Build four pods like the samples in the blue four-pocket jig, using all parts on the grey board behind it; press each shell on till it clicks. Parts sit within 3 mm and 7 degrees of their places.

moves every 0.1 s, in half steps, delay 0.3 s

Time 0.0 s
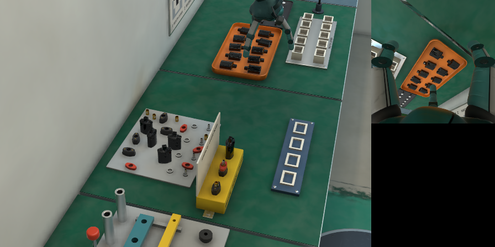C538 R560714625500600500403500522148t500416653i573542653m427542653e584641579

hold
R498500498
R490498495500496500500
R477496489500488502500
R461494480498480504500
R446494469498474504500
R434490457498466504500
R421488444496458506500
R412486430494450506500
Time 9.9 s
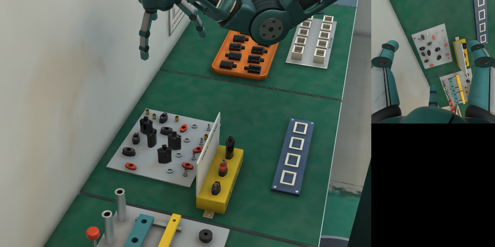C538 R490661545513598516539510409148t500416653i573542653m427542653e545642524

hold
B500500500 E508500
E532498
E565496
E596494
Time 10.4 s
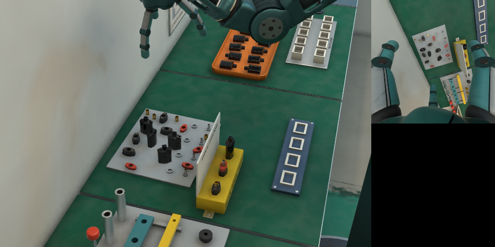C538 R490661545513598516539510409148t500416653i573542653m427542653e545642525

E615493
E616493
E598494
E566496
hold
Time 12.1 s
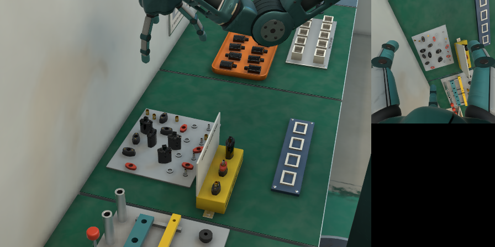C538 R490667546513598516539510408148t500416653i573542653m427542653e547645526

R504566516500504502500
R503548512
R502532508
R501516504
hold
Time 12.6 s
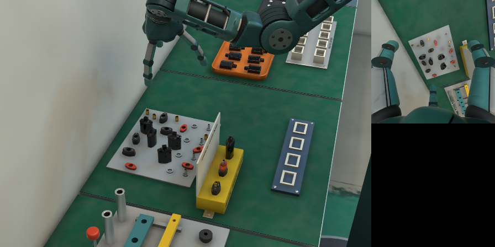C538 R491688551514598516535510407148t500416653i573542653m427542653e553652529

R500500500
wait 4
R500502500t500505500i495497500m505497500
R498506500498496500500t500511500i491495500m509495500
R498512500496494499500t500511500i490494500m510494500
R498516500496492499500t500509500i491495500m509495500
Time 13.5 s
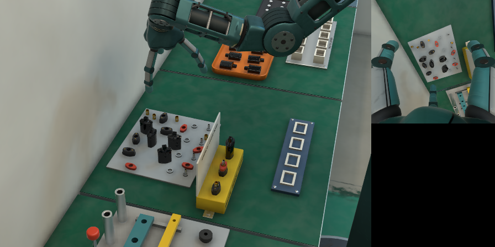C538 R491691552513598516535511407148t500416653i573542653m427542653e554653529

R498520500496490501500t500506500i491495500m509495500
R498522500497488503500t500505500i491495500m509495500
R498526500494486501500t500506500i491495500m509495500
R498528500494484501500t500507500i491495500m509495500
R498530500494484501500t500508500i490494500m510494500
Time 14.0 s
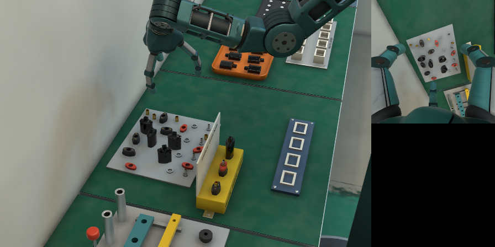C538 R490695552512598514540508409122t500430653i559534653m441534653e555654530

R496532501494484501500t500508500i490494500m510494500
R496532501495484503500t500508500i490494500m510494500
R496532499495482503500t500508500i490494500m510494500
R498532499495482503500t500508500i490494500m510494500
R496530501495484503500t500508500i489494500m511494500
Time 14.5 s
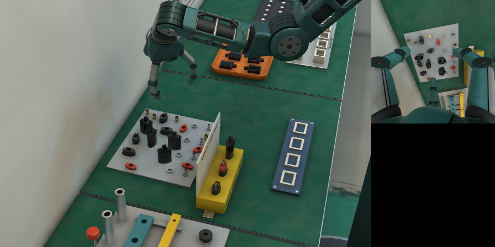C538 R489703552509599510554504416090t500442653i544525653m456525653e559658531

R498532500495484503500t500511500i489494500m511494500
R496532501493482504500t500512500i489494500m511494500
R496530501495482503500t500512500i495497500m505497500
R496530501495484503500t500513500i495497500m505497500
R498530500495484503500i498499499m502499499
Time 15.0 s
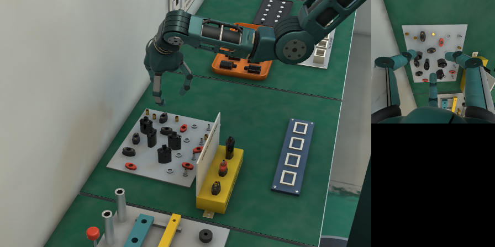C538 R489711552506600507565502424061t500453653i530518653m470518653e562660533

R498530500495484503500t500507498i489494496m511494496
R498526499497486503500t500503500i499499500m501499500
R498522500497488503500t500504499i496498499m504498499
R498518500497490503500t500511497i491495496m509495496
R498516500497492503500t500501500i503502501m497502501
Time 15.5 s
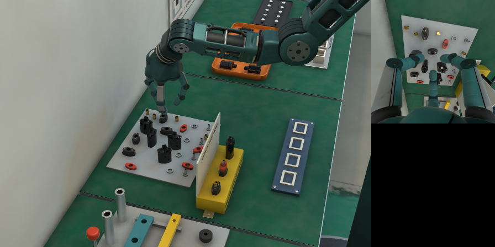C538 R487719552502600502576500435037t500471653i522513652m478513652e565662534

R498512500499494502500
R500508500500496500500
R500504500500498500500
hold
hold
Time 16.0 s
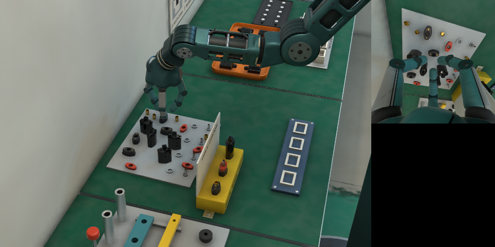C538 R487724552500600500582500442029t500475652i519511651m481511651e567663535

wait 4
Rt500504500i497498500m503498500
Rt500503499i496497498m505497498
Rt500501500i498499500m502499500
Rt500501500i498499499m502499499
Rt500504499i495497498m505497498
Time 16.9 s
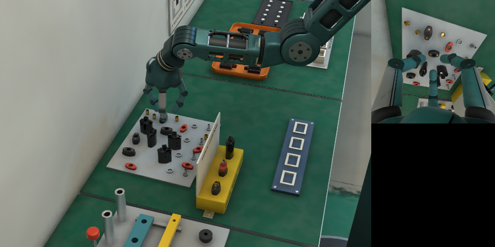C538 R487725552500600500582500443033t500475652i521512653m479512653e567663536

Rt500499500i500500501m500500501
Rt500502499i497498499m503498499
Rt500499501i502501501m498501501
R500502500t500502500i498499499m502499499
R500508500t500504499i495497498m505497498
R500518500t500500501i502501501m498501501
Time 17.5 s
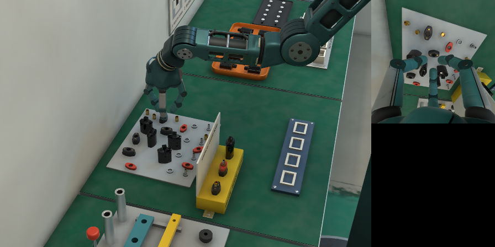C538 R487725552500600500582500443025t500477651i517510651m483510651e567663536

R500526500
R500532500
R500538500t500499500
R500538500
R500534500
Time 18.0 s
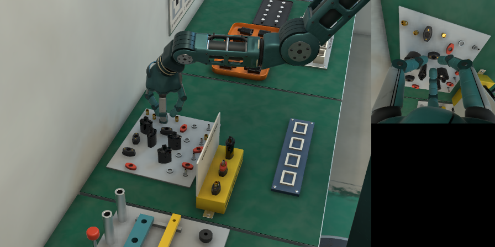C538 R487730552501600500582500443026t500478653i519511652m482511652e566663536

R500526500
R500518500
R500510500
hold
R500502500
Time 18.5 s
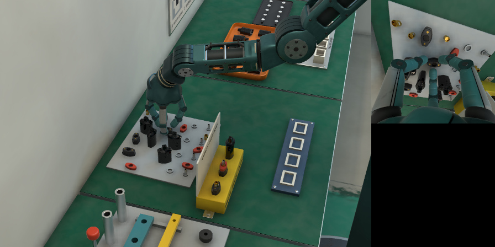C538 R487738552501600500582500443028t500478652i519511652m481511652e564662536

Rt500503500i498499500m502499500
Rt500505500i496498500m504498500
Rt500505500
Rt500505500i496498500m504498500
Rt500501500i499500500m501499500
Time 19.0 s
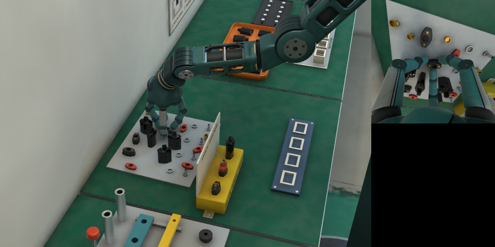C538 R487739552500600500582500443026t500479652i519511652m482511652e564661536

Rt500504498i495497497m505497497
Rt500505497i493496496m508496496
hold
hold
hold
R500494500
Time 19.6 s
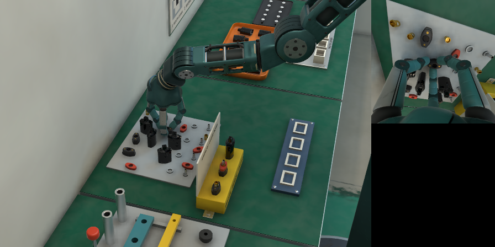C538 R487739552500600500582500443019t500483652i515509652m484509652e564661536

R500484500e502486501
R500474500e500472500
R500472500e500468500
R500484500e500482500
Re502494500
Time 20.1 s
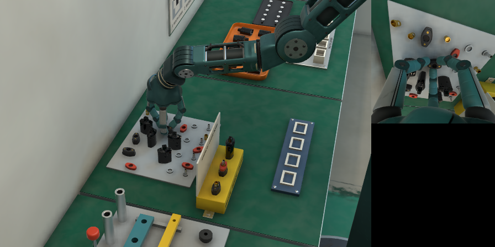C538 R487737552500600500582500443018t500483652i515509652m484509652e564661536

hold
hold
hold
R511496501500504500500
R525494500500510500500i494498498
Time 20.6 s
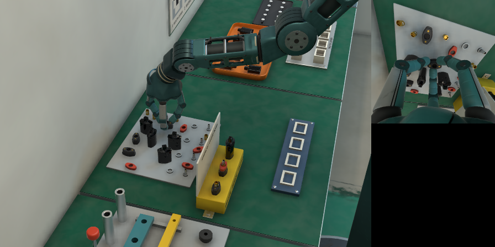C538 R487734552500600500582500443018t500483652i515509652m484509652e564656536

R539494500500520500500
R552496501500526500500
R563498503500532500500
R571498503500536500500i494498497
R573500502500538500500i494498497
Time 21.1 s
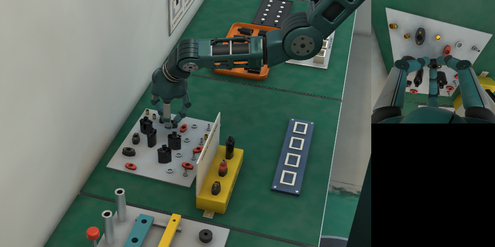C538 R493732552500600500576500435019t500483652i515509652m484509652e572662535

R573502502500538498500i494498497
R573502502500538498500i494498498
R573500502500538498500t500503499i494499498
R573502502500538498500i494499498
R573502502500538498500i494499498m508496496
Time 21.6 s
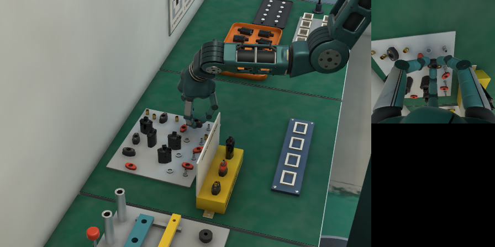C538 R509732553499600500553500415018t500483652i515509652m484509652e585667533

R573502502501538498500i494499498
R572502500500538498500i494499498
R572504500500538498500i494499497
R573504502500538498500i494499497
R573502502500538498500i494499497
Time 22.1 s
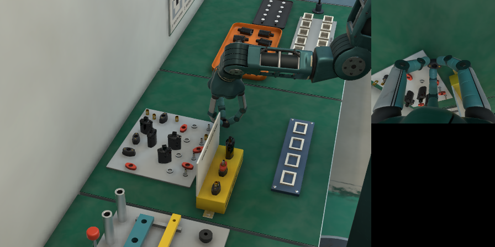C538 R529732553500600500520500402019t500483652i515509652m484509652e599671532

R573502502500538498500i494499498
R573504502500538498500i494499498
R573504502500538498500i494499498
R573504502500538498500i494499498
R573504502501538498500i494499498
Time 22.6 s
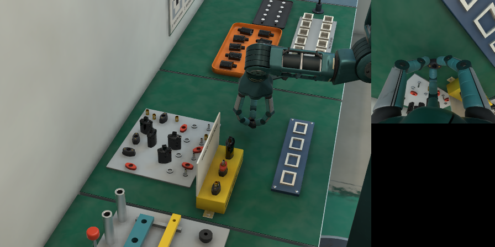C538 R548733554500600499485499401019t500483652i515509651m484509652e612673531

R573504502501538498500i494499498
R569502503500536500500i494499498
R563502503500532500500i494499498
R554504501500528498500i494499498
R539502500500522498500i494499498
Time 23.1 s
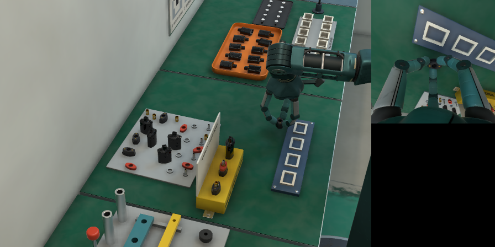C538 R570734554500600500448500414019t500483652i515509652m484509652e627672529

R525500500500514498500i494499498
R513500501i494499498
Ri494499498
R500500500500500500500i494499498
Ri494499498
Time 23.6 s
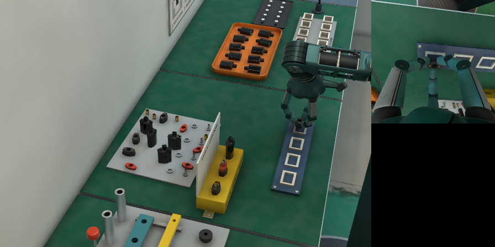C538 R581735554501600499432500427019t500483652i515509652m484509652e633670527

Ri494499498
Ri494499498
Ri494499498
Ri494499498
Ri494499498
Ri494499498
Ri494499498
R500502498504502499500i494499498
R501504498505504497500i494499498
R501506498i494499498
R500506500i494499498
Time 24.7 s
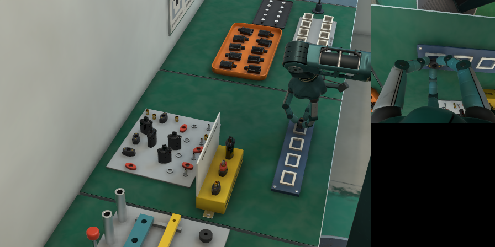C538 R581735555501600499432500427019t500483652i515509652m484509652e633670527

R500508500i494499498
R500508500i494499498
R500506500i494499498
R500504500i494499498
Ri494499498
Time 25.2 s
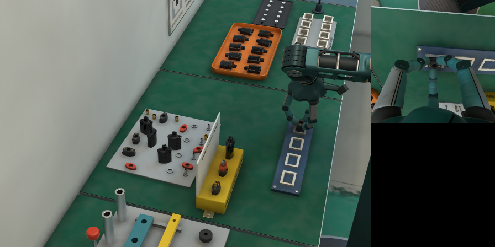C538 R581736554502600502431503428019t500483652i515509652m484509652e632671527

R500502500i494499498
Ri494499498
Ri494499498
Rt500502499i495500498m506497497
Rt500501499i498500499m502499499
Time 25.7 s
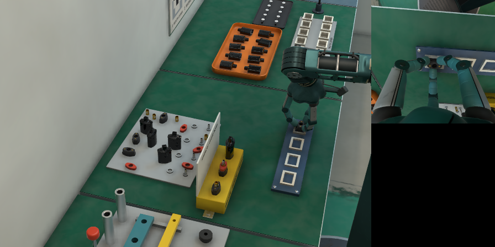C538 R581737554502600502431503428019t500483652i516509652m484509652e632671527

Rt500499500i501500500m499500500
Rt500499500i501501500m499501500
Rt500498500i502501500m499501500
Rt500497500i502501500m498501500
Rt500496500i503502500m497501500
Ri502501500m498501500
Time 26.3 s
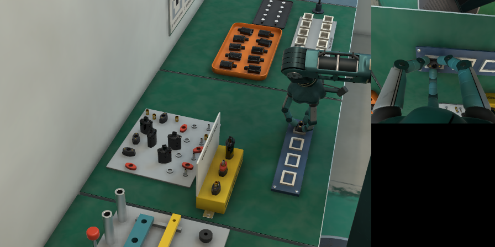C538 R581737554502600502431503428022t500482652i517510652m483510652e632671527

hold
Rt500499500
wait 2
R498484500i501500500
R490470500500498500500i499500500m501500500
R464468505500490500500t500503499i495497498m505497498
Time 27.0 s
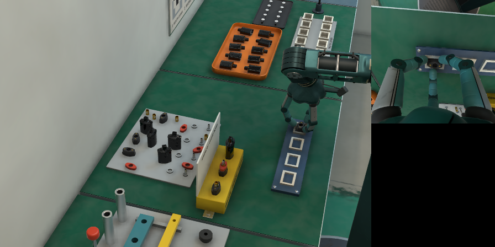C538 R581737554502600502431503428028t500478652i519511652m480511652e632671527

R436470508498482500500t500500501i499500500m501500500
R412470510498476500500
R400466511500472500500t500499501
R396464512500470500500
R396464512498470500500
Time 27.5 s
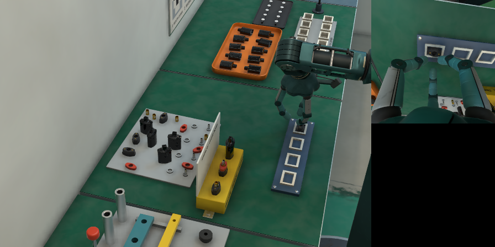C538 R574731555502600501436502423024t500479652i517510651m483510651e626672529

R398464511498472500500
R398462513500472500500
R396462514500472502500
R396464512499470502500
R398464511499470502500
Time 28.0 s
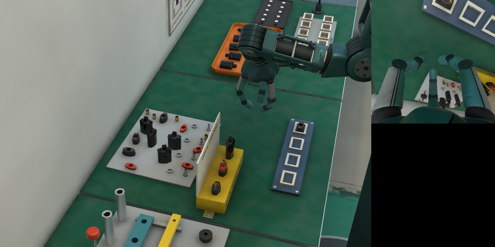C538 R544721558502600501461501408027t500478653i519511652m481511652e598671533

R398464511499472502500
R398464511500472502500
R398464513500472502500
R398462511499470502500
R400464513499472502500
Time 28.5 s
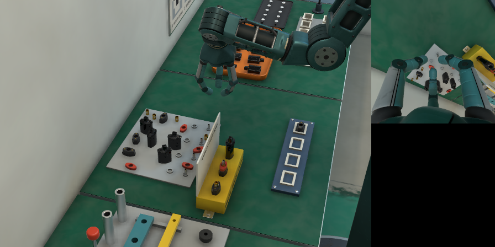C538 R519712561501600500484500401027t500478653i519511652m481511652e580666535

R410468512500476502500
R424472509500478502500
R446480505500484502500
R464486505500490502500
R482492502
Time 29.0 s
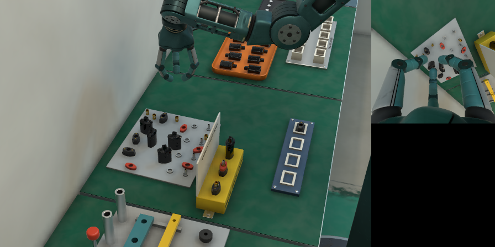C538 R493703565501600500510500400027t500478653i519511652m481511652e559652538

hold
hold
R502502500
R500510500e502512501
R500522500e502524501
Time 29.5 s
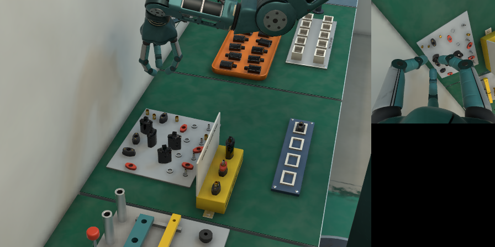C538 R484699566501600500518500402027t500478653i519511652m481511652e552646539

R500538500e502538501
R500550500e502546501
R500558500e502548501
R500552500e502546501
R500546500e502544501
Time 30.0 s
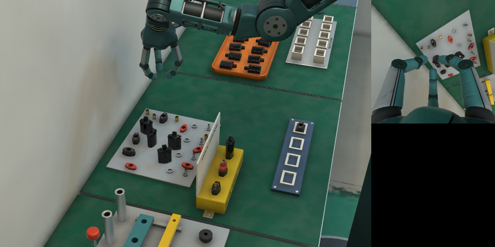C538 R484704566500600500518500402027t500478653i519511652m481511652e552650539

R500542500e502544501
R500542500e502544501
R500540500e502544501
R500532500e500544502
R500516500e500530502
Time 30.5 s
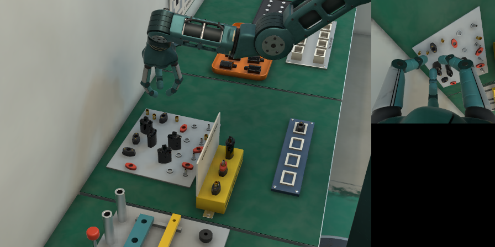C538 R484718566500600500518500402027t500478653i519511652m481511652e552662539

Re500510502
hold
hold
hold
R500508502
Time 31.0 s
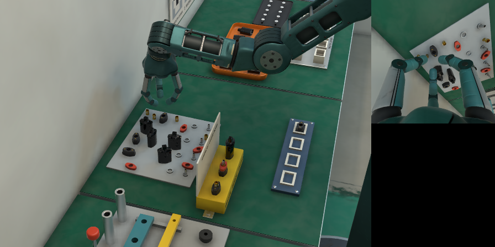C538 R484724566500600500518500402027t500478653i519511652m481511652e552671539

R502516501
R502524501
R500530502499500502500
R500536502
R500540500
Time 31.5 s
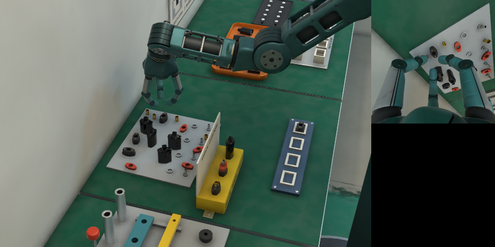C538 R484727566501600500518500402027t500478653i519511652m481511652e552671539

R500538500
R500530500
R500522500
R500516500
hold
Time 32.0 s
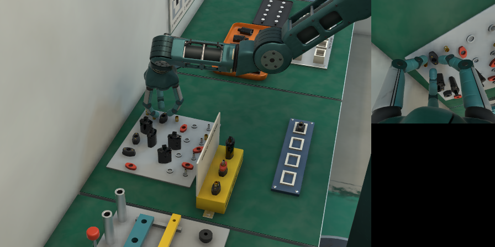C538 R484735566500600499518499402027t500478653i519511652m481511652e553671540

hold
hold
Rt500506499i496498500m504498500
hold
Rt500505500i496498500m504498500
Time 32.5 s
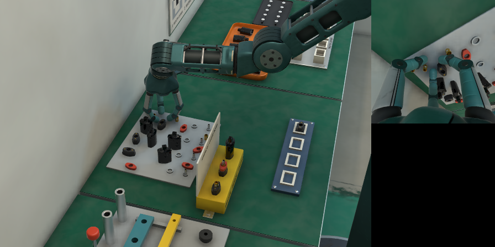C538 R484739566499600499518500402027t500478653i519511652m481511652e552671540

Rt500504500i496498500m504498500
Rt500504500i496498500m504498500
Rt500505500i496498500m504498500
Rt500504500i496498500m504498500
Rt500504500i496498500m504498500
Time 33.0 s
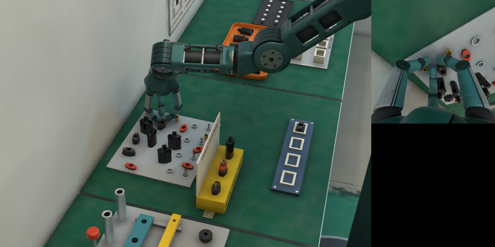C538 R484739566499600499518500402015t500485652i514508652m486508652e552671540

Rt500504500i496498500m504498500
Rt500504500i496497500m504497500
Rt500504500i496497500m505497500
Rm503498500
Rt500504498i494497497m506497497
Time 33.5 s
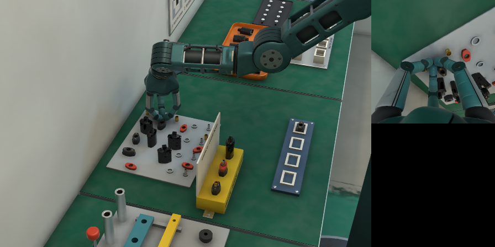C538 R484739566500600499518500402003t500491652i509505653m491505653e552671540

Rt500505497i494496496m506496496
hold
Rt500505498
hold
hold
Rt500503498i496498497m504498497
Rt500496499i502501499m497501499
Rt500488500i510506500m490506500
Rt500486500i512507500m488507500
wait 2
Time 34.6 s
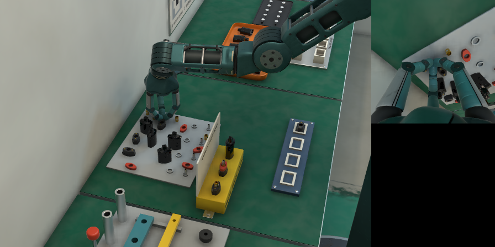C538 R484739566499600499518500402002t500491652i508505652m492505652e552671540

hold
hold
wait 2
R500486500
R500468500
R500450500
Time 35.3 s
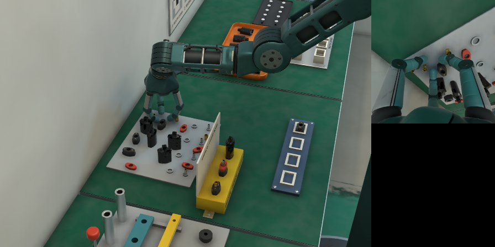C538 R484739566499600499518500402028t500478652i519511652m481511653e552671540

R500442500
R500450500
R500464500
R500482500
R500494500
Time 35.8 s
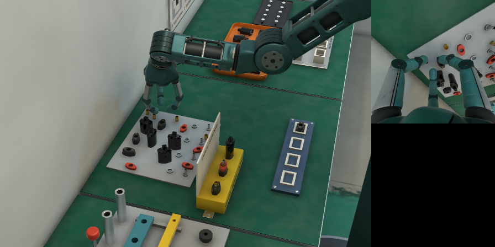C538 R484729566499600500518500402028t500478652i519511652m481511653e553672540

hold
hold
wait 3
R495488495500502500500t500502499i498499499m503498499
R491474488500506502500t500505498i493496497m507496497
R484458479500510502500t500501499i498499499m502499499
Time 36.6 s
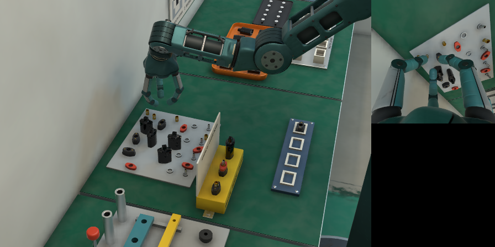C538 R484725566499600499518500402028t500478652i519511652m481511653e553671540

R479446472500512502500t500503499i496497498m504498498
R472432464501514504500t500498502i503502502m497502502
R469424460501518506500
R469418458501520506500t500498501
R469416458501520504500
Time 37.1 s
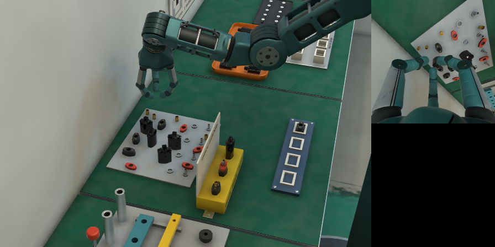C538 R479713560497600500509501400019t500481651i515509651m485509651e548666537

R467416457501520504500
R467418459501520504500
R467418459499520504500
R469420460500518506500
R473430466499516504500
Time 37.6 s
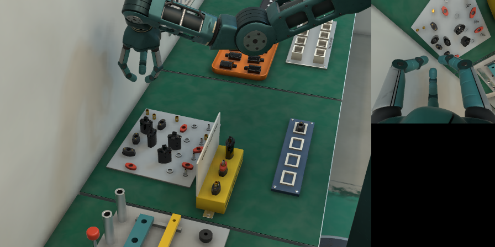C538 R471693550493600502492502400025t500479652i518510653m482510653e539654532

R478442470499512504500
R484458479500510502500
R490472486500506502500
R496486493
R500496498
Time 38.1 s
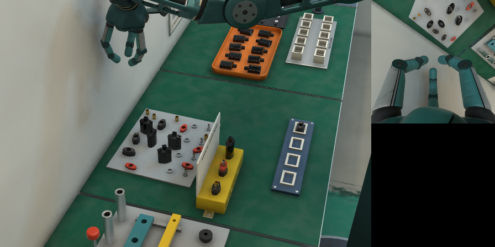C538 R464675541489599503478501403025t500479652i518510653m482510653e531634526

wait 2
R500502500
R500508500e500506500
R500520500e500518500
R500532502e500530500
R500540502e500536500
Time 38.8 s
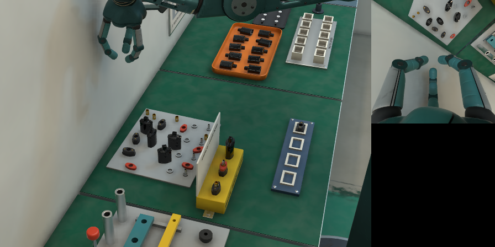C538 R463672539488599504476501403025t500479652i518510653m482510653e530629525

R500540500e500536500
R500538500e500536500
R500538500e500536500
R500534500e500534500
R500534500e500534500
